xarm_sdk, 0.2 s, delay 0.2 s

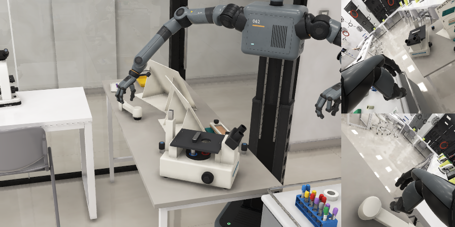R 233 -743 115, 0 0 -100, 88 -47 0, 46, tips 16 16 123, 26 78 125, 6 78 125, -13 40 67. L 480 356 352, 0 -2 -100, -73 69 -1, 45, tips 17 -16 123, 26 -78 125, 6 -78 124, -13 -40 67. Base. Camera 2276 550 1059, -82 -41 -39, -45 89 2
right.set_servo_cartesian([233.4, -742.8, 115.4, 179.9, -0.2, 61.9])
right.set_gripper_position(404)
right.move_thumb(16.3, 15.9, 123.2)
right.move_index(26.4, 77.9, 124.9)
right.move_middle(5.6, 78.3, 124.5)
right.move_ring(-13.1, 40.1, 66.5)
left.set_servo_cartesian([479.9, 355.9, 351.8, -179.4, -0.9, -133.5])
left.set_gripper_position(399)
left.move_thumb(17.1, -16.1, 123.3)
left.move_index(26.3, -77.6, 124.8)
left.move_middle(5.6, -77.8, 124.3)
left.move_ring(-13.1, -40.0, 66.6)
base.move(0.0, 0.0, 0.0)

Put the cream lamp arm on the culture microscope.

right.set_servo_cartesian([189.0, -735.9, 100.2, 180.1, -0.5, 61.9])
right.set_gripper_position(403)
right.move_thumb(16.4, 16.0, 123.2)
right.move_index(26.4, 77.7, 124.8)
right.move_ring(-13.2, 40.1, 66.4)
left.set_servo_cartesian([479.9, 356.3, 351.7, -179.4, -0.9, -133.5])
left.set_gripper_position(401)
left.move_thumb(17.0, -16.0, 123.3)
left.move_index(25.9, -78.0, 124.8)
left.move_middle(5.6, -78.1, 124.2)
left.move_ring(-13.1, -39.9, 66.7)
